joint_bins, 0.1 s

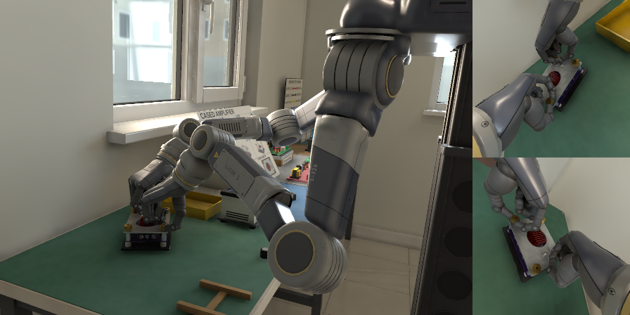R joints 2 59 -71 55 75 -47 -30, 553 128 37, 3 11 -99, 35 93 11, 0, tips 16 42 103, 20 51 105, 7 45 63, -10 43 56, -22 42 51. L joints 71 29 -90 112 12 -78 32, 456 196 43, 0 0 -100, -100 -5 0, 0, tips 10 -36 107, 26 -55 108, 7 -44 71, -10 -41 63, -21 -40 57. Torso joints 538. Base. Camera 6 882 386, 38 -90 -21, -92 -40 5

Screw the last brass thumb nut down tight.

128 128 128 128 128 128 128 0 128 128 128 128 128 128 128 128 128 128 128 128 128 128 128 128 128 128 128 128 128 128 7 128 128 128 128 127 127 128 128 128 128 128 128 128 128 128 128 128 128 128
